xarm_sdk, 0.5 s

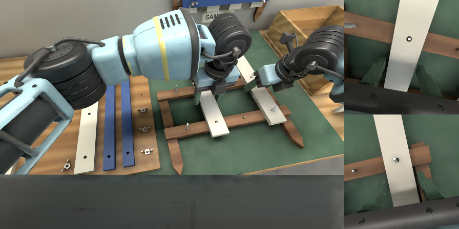R 536 -285 847, 35 7 -93, 21 -98 0, 61. L 486 -112 846, 0 0 -100, 21 -98 0, 61. Base. Head 0 60. Camera 196 0 1246, 50 0 -87, 0 -100 0
right.set_servo_cartesian([535.6, -285.5, 847.5, 179.8, -21.1, 12.3])
right.set_gripper_position(474)
left.set_servo_cartesian([485.7, -111.9, 845.6, -179.9, -0.2, 12.1])
left.set_gripper_position(473)
base.move(0.0, 0.0, 0.0)
head.move(0.0, 60.1)

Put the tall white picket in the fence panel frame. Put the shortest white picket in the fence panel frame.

right.set_servo_cartesian([533.1, -231.2, 893.9, 180.0, -20.7, 9.9])
left.set_servo_cartesian([488.9, -58.3, 891.8, -180.4, -2.6, 10.2])
base.move(0.1, 0.2, 0.0)
